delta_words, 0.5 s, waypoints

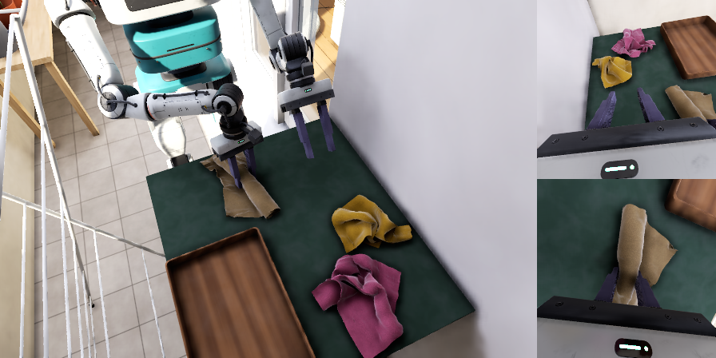R -90 769 539, 8 98 -20, -83 -4 -56, 37. L 113 648 543, 27 71 -66, -92 -1 -38, 50. Base. Camera 784, -3 82 57, 100 3 0

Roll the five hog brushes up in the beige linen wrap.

R down 1 near 1 tipnear 1 close 19 L right 0 B500500500
